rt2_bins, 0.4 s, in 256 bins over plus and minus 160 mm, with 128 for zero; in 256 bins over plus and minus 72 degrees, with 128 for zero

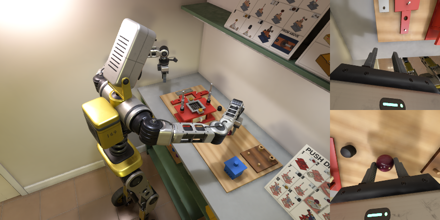R 580 -271 57, 0 0 -100, 27 -96 0, 48. L 509 280 183, 0 0 -100, -50 -87 0, 42. Base. Camera -258 -700 987, 46 59 -66, 79 -62 0

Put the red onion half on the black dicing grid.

0 127 134 183 128 128 132 150 128 128 128 128 128 128 158 128 128 128
